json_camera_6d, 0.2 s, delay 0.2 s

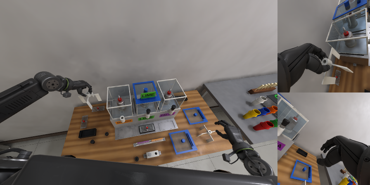R 440 195 525, 5 6 100, 7 -100 6, 28, tips 13 19 105, 20 59 105, 5 59 105, -8 34 55, -18 33 50. L -314 6 576, -1 62 78, -55 65 -52, 18, tips 13 -23 104, 20 -53 106, 5 -53 105, -8 -36 47, -18 -35 43. Base. Head 5 52. Camera 845, 0 -62 -79
{"right": {"position": [0.440, 0.195, 0.525], "rotation": [-0.997, -0.063, 0.052, 0.066, -0.996, 0.059], "gripper": 0.028, "thumb": [0.013, 0.019, 0.105], "index": [0.020, 0.059, 0.105], "middle": [0.005, 0.059, 0.105], "ring": [-0.008, 0.034, 0.055], "little": [-0.018, 0.033, 0.050]}, "left": {"position": [-0.314, 0.006, 0.576], "rotation": [0.834, 0.438, -0.336, -0.552, 0.649, -0.523], "gripper": 0.018, "thumb": [0.013, -0.023, 0.104], "index": [0.020, -0.053, 0.106], "middle": [0.005, -0.053, 0.105], "ring": [-0.008, -0.036, 0.047], "little": [-0.018, -0.035, 0.043]}, "base": [0.000, 0.000, 0.000], "head": [0.079, 0.904]}

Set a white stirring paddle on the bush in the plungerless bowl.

{"right": {"position": [0.440, 0.195, 0.525], "rotation": [-0.997, -0.063, 0.052, 0.066, -0.996, 0.058], "gripper": 0.028, "thumb": [0.013, 0.020, 0.105], "index": [0.019, 0.059, 0.105], "middle": [0.005, 0.059, 0.105], "ring": [-0.008, 0.034, 0.056], "little": [-0.017, 0.032, 0.050]}, "left": {"position": [-0.249, -0.048, 0.517], "rotation": [0.843, 0.423, -0.331, -0.537, 0.659, -0.527], "gripper": 0.003, "thumb": [0.014, -0.037, 0.100], "index": [0.019, -0.046, 0.103], "middle": [0.005, -0.047, 0.103], "ring": [-0.008, -0.035, 0.048], "little": [-0.018, -0.035, 0.043]}, "base": [0.000, 0.000, 0.000], "head": [0.079, 0.904]}
